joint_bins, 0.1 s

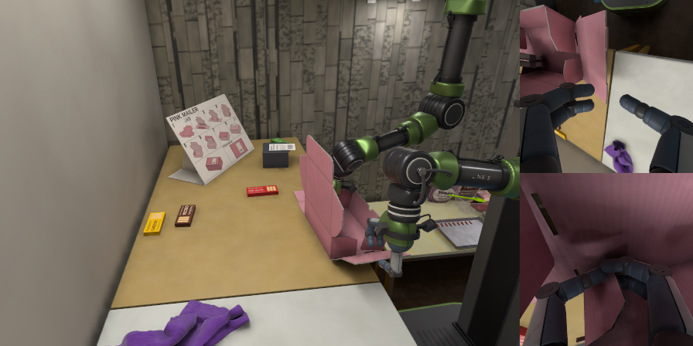R joints -14 -3 85 -33 -77 -64, 498 -168 10, 27 20 -94, -3 98 20, 0, tips 0 -7 129, 12 2 127, -12 7 129. L joints -2 -3 105 -14 -96 -90, 476 168 122, 7 -44 -90, 5 90 -43, 32, tips 0 26 130, 12 -23 131, -12 -23 131. Torso joints 755. Base. Camera 809 766 643, -11 -90 -43, -99 14 -4

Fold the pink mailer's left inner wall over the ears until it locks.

128 128 128 128 128 128 1 128 128 128 128 128 128 128 128 128 106 128 126 114 123 151 49 128 125 128 128 131 128 128 131 128 128 128 128 128
